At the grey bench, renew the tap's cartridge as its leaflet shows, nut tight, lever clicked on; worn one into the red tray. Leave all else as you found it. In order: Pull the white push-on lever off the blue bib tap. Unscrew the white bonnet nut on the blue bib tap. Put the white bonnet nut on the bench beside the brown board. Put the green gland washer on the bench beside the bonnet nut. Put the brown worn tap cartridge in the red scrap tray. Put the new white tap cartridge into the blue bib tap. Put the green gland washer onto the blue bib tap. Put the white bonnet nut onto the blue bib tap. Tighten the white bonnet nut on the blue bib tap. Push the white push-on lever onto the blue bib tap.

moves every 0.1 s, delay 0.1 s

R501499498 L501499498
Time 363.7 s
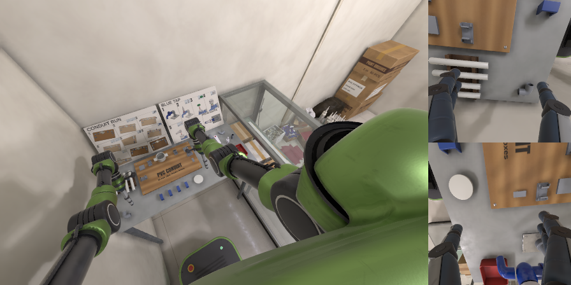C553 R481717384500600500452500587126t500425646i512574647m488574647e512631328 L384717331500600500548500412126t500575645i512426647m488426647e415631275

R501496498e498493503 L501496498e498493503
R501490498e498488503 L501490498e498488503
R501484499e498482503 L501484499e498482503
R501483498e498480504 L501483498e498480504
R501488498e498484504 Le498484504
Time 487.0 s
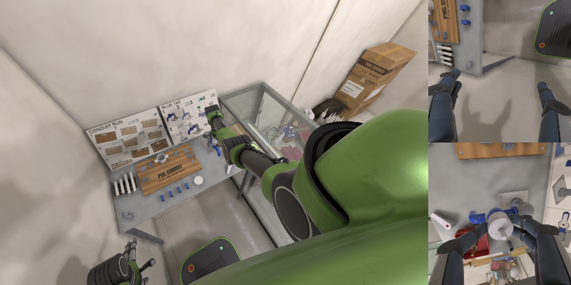C553 R502711410496599517471483594032t500475644i512523646m488523646e523627339 L427698253479590538543543421126t500575645i512426647m488426647e472641170

R498499498500566501500
R498499499500565501500
R498499499500565501500
R498499500500565500500
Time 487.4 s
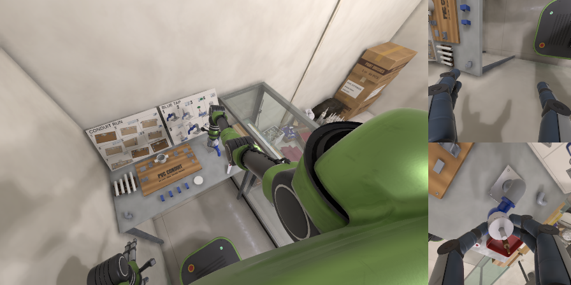C553 R502711410509598515547483586031t500475644i512524646m488523646e527631336 L427698253479590538543543421126t500575645i512426647m488426647e472641170

R498499500500566500500
R499499500500566500500t500527489i500478492m500477491
R499499500501566500500
R500499500501564500500
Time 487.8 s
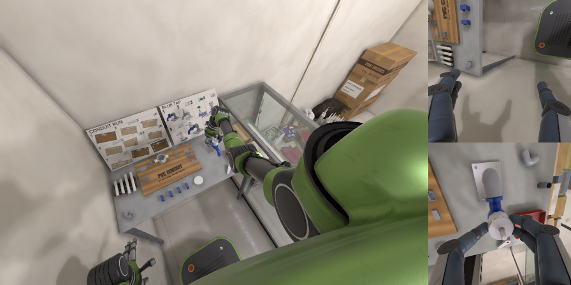C553 R502711411517598504595483527031t500475644i512524646m488523646e529636330 L427698253479590538543543421126t500575645i512426647m488426647e472641170

R500499500501562500500
R500499500501554500500
R500499500501542500500
R500499499501527500500
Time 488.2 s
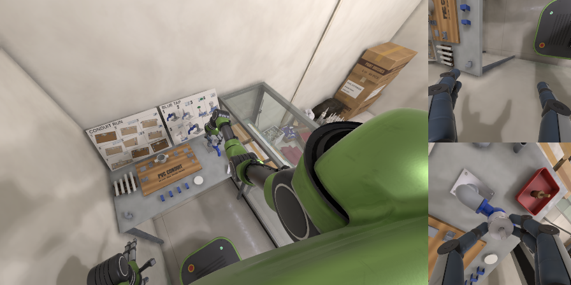C553 R502711411515598492589483458031t500475644i512524646m488523646e530641324 L427698253479590538543543421126t500575645i512426647m488426647e472641170

R500499499501514500500
hold
hold
hold
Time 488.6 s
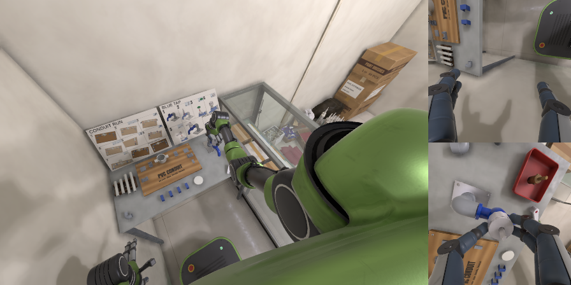C553 R502712411513599490580483443031t500475644i512524646m488523646e530641323 L427698253479590538543543421126t500575645i512426647m488426647e472641170

Rt500521492i500483494m500482494
Rt500507498i500494498m500494498
Rt500499500i500501500m500501500
Rt500498500i500502500m500502500
Rt500497500i500503500m500503500
Rt500497500i500503500m500503500
hold
Rt500499500i500502500m500504500
R500499499500499500500t500499501i500502500m500503500
R500499499500492500500
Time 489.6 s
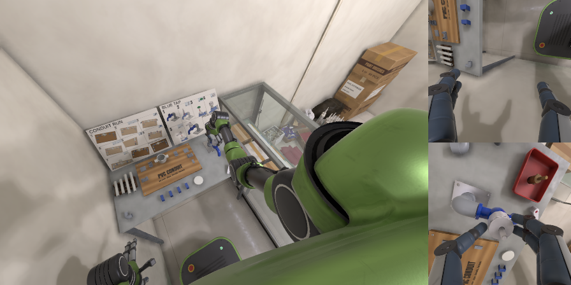C553 R502711411514599490580483443042t500470645i512529646m488530647e530641323 L427698253479590538543543421126t500575645i512426647m488426647e472641170

R500499498500482500500t500499501
R500499498500465500500
R500499498500450500500t500499500
R500498498500438500500
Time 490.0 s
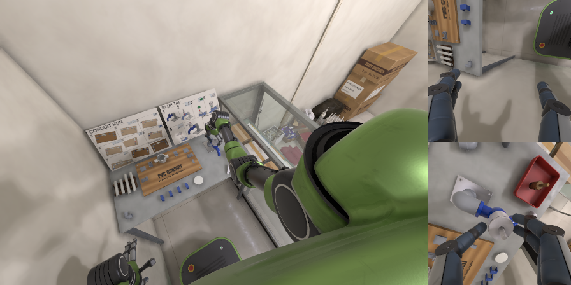C553 R502711411517598496595483474044t500469645i512530646m488530647e530640326 L427698253479590538543543421126t500575645i512426647m488426647e472641171

R500499497500432500500
R500499497500429500500
R501499497499428500500
R501498497499428500500
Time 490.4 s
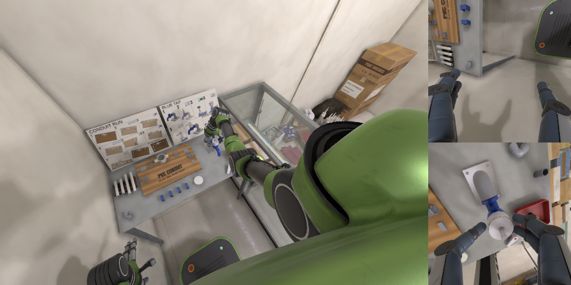C553 R502712410516598509588482544045t500468645i512530646m488530647e528634332 L427698253479590538543543421126t500575645i512426647m488426647e472641170

R501498498499428500500
R501499498499428500500
R501499498499428500500
R501498498499428500500
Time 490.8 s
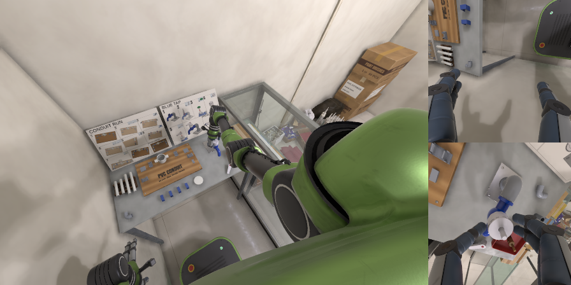C553 R502712410504598517522482596045t500468645i512530646m488530647e525628338 L427698253479590538543543421126t500575645i512426647m488426647e472641170

R502498498499428500500
R501498499500428499500
R501499499500428499500
R501499500500428499500
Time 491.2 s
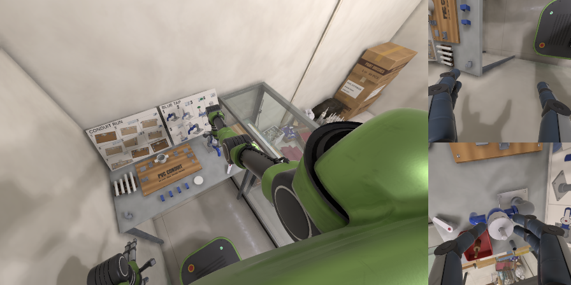C553 R502711410488598513433482572045t500468645i512530646m488530647e522628337 L427698253479590538543543421126t500575645i512426647m488426647e472641170

R501499500500428500500
R500499500500428500500
R500499500500428500500
R500499500501428500500
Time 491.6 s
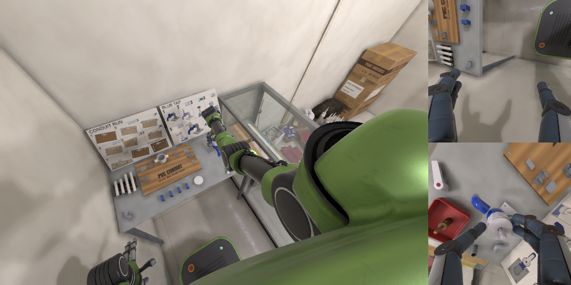C553 R502711411482598500402482506045t500468645i512530646m488530647e523634331 L427698253479590538543543421126t500575645i512426647m488426647e473641170

R500499500501428500500
R500500500501431500500
R500499500501437500500
R500499500501450500500
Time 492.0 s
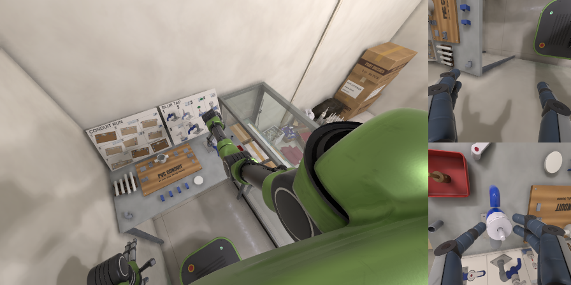C553 R502711411488598487431482429045t500468645i512530646m488530647e525640325 L427698253479590538543543421126t500575645i512426647m488426647e472641170

R500499500501464500500
R500500499501480500500
R500499499501491500500
hold
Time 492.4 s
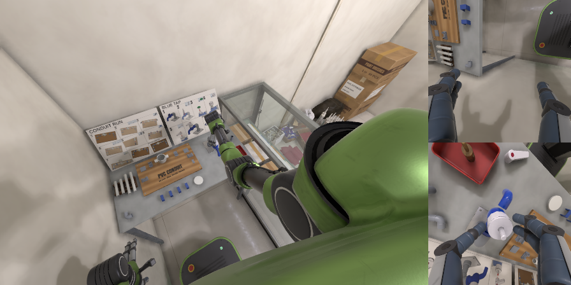C553 R502711411494598484466483408045t500468645i512530646m488530647e526641322 L427698253479590538543543421126t500575645i512426647m488426647e472641170

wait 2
Rt500504500i500497500m500496500
Rt500505500i500496500m500495500
Rt500505500m500495500
Rt500502500i500496500m500495500
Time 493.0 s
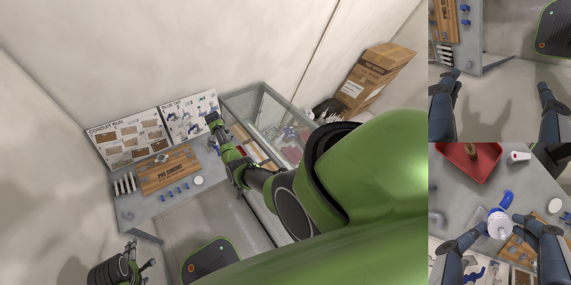C553 R502711411494599484466483407039t500471645i512527646m488527647e526641322 L427698253479590538543543421126t500575645i512426647m488426647e472641170

Rt500499500i500496500m500495500
Rt500499500i500496500m500498500
Rt500506499m500496499
Rt500519494i500490497m500488496
Rt500529489i500482494m500480493
Rt500530487i500479492m500478492
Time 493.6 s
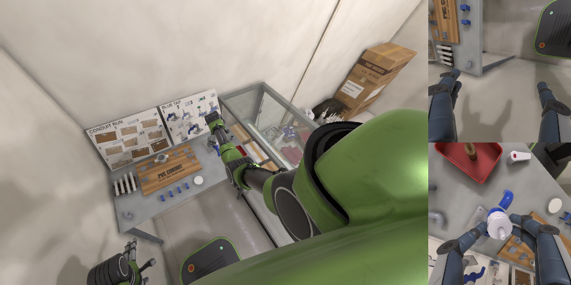C553 R502711411494599484466483407033t500473645i512524646m488523646e526641322 L427698253479590538543543421126t500575645i512426647m488426647e472641170

R500499498500501500500i500478492m500477492
R500499498500508500500
R501499498500518500500
R501499497500534500500
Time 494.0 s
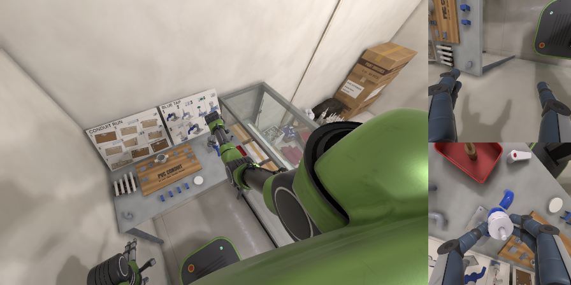C553 R502711411493599485459483410032t500475644i512524646m488523646e526641322 L427698253479590538543543421126t500575645i512426647m488426647e472641170

R501499497500547500500
R501499496500557500500
R501499496500563500500
R501499496500565500500
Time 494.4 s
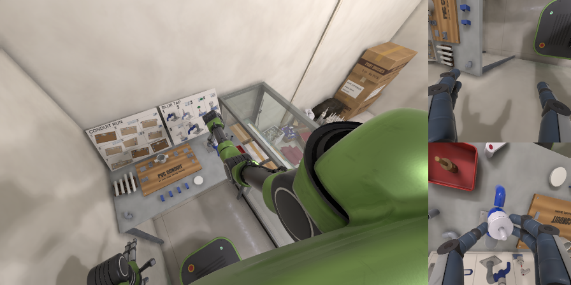C553 R502712411486598491420483443032t500475644i512524646m488523646e524638326 L427698253479590538543543421126t500575645i512426647m488426647e472641170

R500499496499566499500
R500499496499565499500
R499499496499565500500
R499499496499565500500
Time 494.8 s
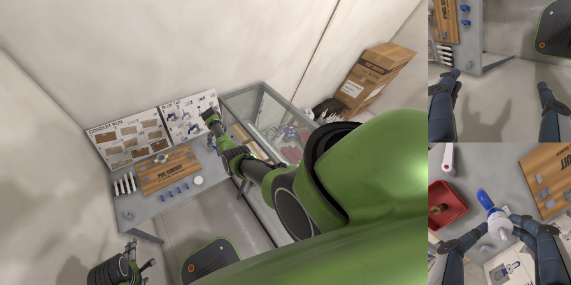C553 R502712411483598504403483516032t500475644i512524646m488523646e522632333 L427698253479590538543543421126t500575645i512426647m488426647e472641170

R499499496499566500500
R498499496499566500500
R498499496499566500500
R497499497499565501500
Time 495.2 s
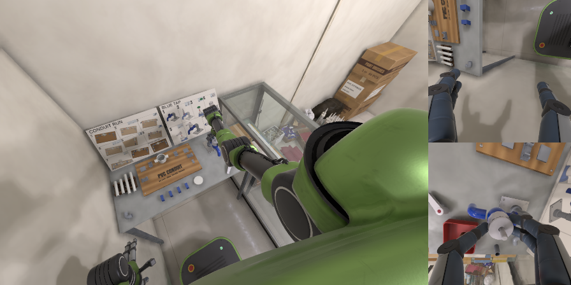C553 R502712410491598515443483580032t500475644i512524646m488523646e522627338 L427698253479590538543543421126t500575645i512426647m488426647e472641170

R497499498500565501500
R497499498500565501500
R497499499500565500500
R498499499500565501500
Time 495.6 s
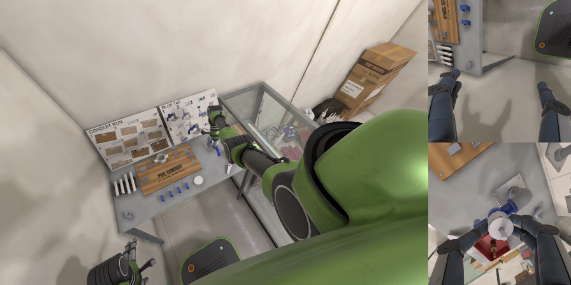C553 R502712410504598517517482597032t500475644i512524646m488523646e525628338 L427698253479590538543543421126t500575645i512426647m488426647e472641170

R498499500500564501500
R498499500500563501500
R498499500500561501500
R499499500501553500500 L500500499
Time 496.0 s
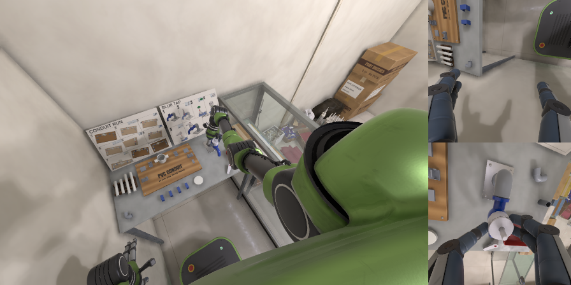C553 R502712410514599509580483558032t500475644i512524646m488523646e528634333 L427698254479590538543543421126t500575645i512426647m488426647e472641171

R499499500501544500500
R499499500501535500500
R500499500501530500500
R500499500501527500500t500527489i500477491m500476491
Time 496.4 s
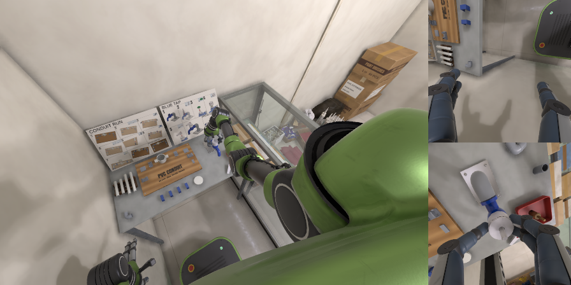C553 R502712411517599501598483509032t500475644i512524646m488523646e529638329 L427698254479590538543543421126t500575645i512426647m488426647e472641170

R500499500500526500500
R500499500500526500500
R500499500500526500500
R500499500501526500500
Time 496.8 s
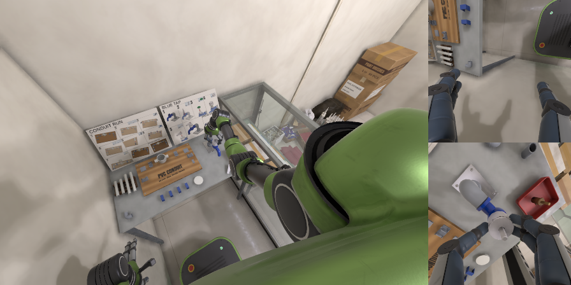C553 R502712411516599495595483475032t500475644i512524646m488523646e530639326 L427698254479590538543543421126t500575645i512426647m488426647e472641170

R500499500501526500500
R501499500501525500500
R501499499501522500500
R500499499501515500500
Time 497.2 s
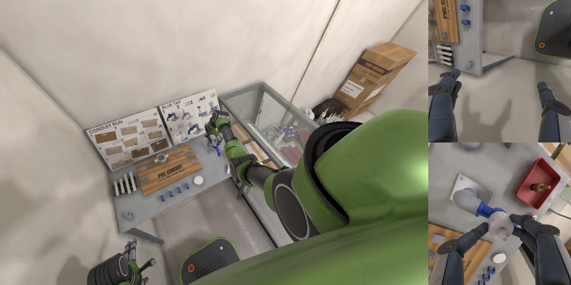C553 R502712411514599491586483451032t500475644i512524646m488524647e530641324 L427698253479590538543543421126t500575645i512426647m488426647e472641170

hold
hold
R499499497
R499499497499501499500
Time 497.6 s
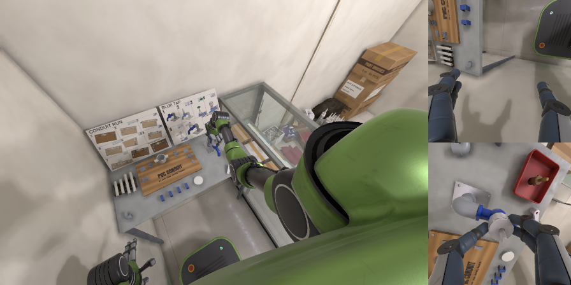C553 R502712411513599491581484443031t500475644i512523646m488524647e530641323 L427698253479590538543543421126t500575645i512426647m488426647e472641170

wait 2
Rt500520493i500484494m500480493
Rt500507498i500494498m500493498
Rt500499500i500501500m500501500
Rt500498500i500502500m500502500
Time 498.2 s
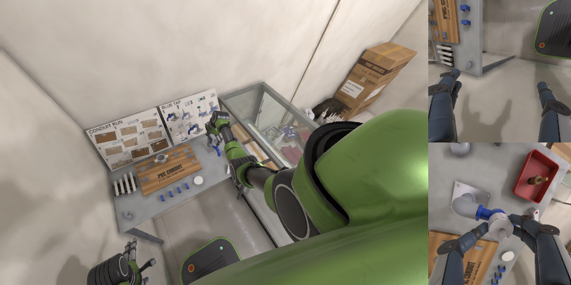C553 R502712411513599490580483443034t500474644i512524646m488525647e530641323 L427698253479590538543543421126t500575645i512426647m488426647e472641170

Rt500497500i500503500m500503500
Rt500496500i500503500m500504500
Rt500495501i500505500m500505500
hold
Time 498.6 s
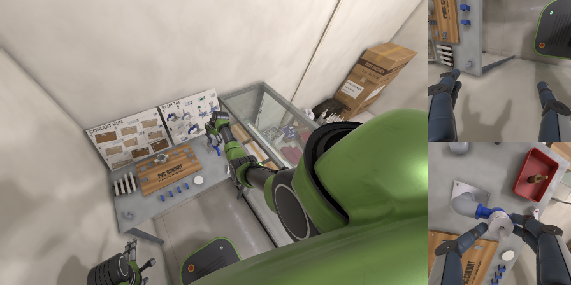C553 R502712411514599490580483443042t500470644i512528646m488529647e530641324 L427698254479590538543543421126t500575645i512426647m488426647e472641170

Rt500498501
hold
R500497499
R500488499
R501475498
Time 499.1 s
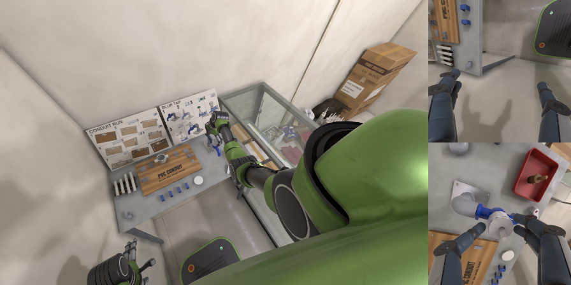C553 R502711411514598490580483443046t500468645i512531646m488531647e530641324 L427698253479590538543543421126t500575645i512426647m488426647e472641170

R506459492502498500500
R513452483505495499500
R526464465509489498500
R539484449513484498500
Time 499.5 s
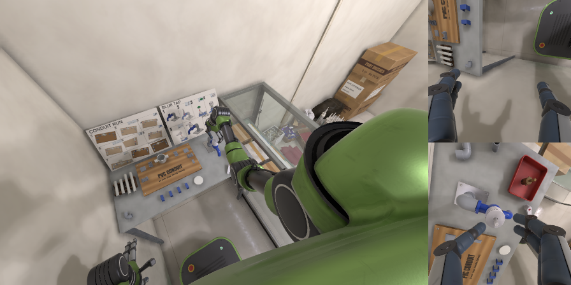C553 R504698408514599494582485445046t500468645i512531646m488531647e533647315 L427698253479590538543543421126t500575645i512426647m488426647e473641170

R546507439515482498500
R547522440516482498500
R539539449514484499500
R531551460511487499500
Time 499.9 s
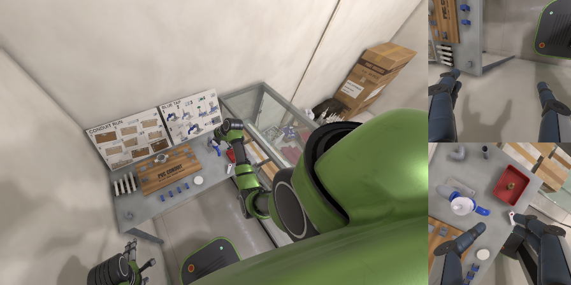C553 R519700390515598515592492461046t500468645i512531646m488531647e541657287 L427698254479590538543543421126t500575645i512426647m488426647e472641171

R520561474507491500500
R513564484504495500500
R506555492
R503541496
